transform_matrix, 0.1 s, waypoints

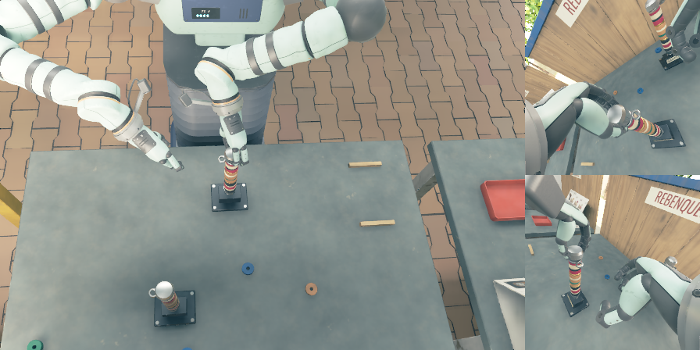R 435 -123 273, -23 41 -88, 88 48 0, 28, tips 13 11 90, 13 67 92, 5 37 63. L 432 5 265, 0 0 -100, -91 -42 0, 31, tips 13 -18 104, 20 -61 105, 5 -62 105. Base. Camera 899 -54 1142, -42 13 -90, 9 99 10
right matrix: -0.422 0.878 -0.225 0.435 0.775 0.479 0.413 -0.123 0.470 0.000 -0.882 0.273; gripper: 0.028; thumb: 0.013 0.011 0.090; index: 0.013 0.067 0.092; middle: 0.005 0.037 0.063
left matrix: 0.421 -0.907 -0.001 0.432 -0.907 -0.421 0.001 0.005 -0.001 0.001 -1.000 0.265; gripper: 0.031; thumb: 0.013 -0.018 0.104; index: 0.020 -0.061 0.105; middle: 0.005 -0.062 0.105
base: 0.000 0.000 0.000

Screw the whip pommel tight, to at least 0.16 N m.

right matrix: -0.420 0.880 -0.222 0.435 0.776 0.475 0.415 -0.123 0.470 0.002 -0.882 0.273; gripper: 0.029; thumb: 0.012 0.011 0.090; middle: 0.005 0.037 0.062
left matrix: -0.118 -0.993 -0.007 0.431 -0.993 0.118 -0.001 0.006 0.002 0.007 -1.000 0.265; gripper: 0.017; thumb: 0.013 -0.029 0.103; index: 0.019 -0.054 0.104; middle: 0.006 -0.057 0.104
base: 0.001 -0.001 0.000
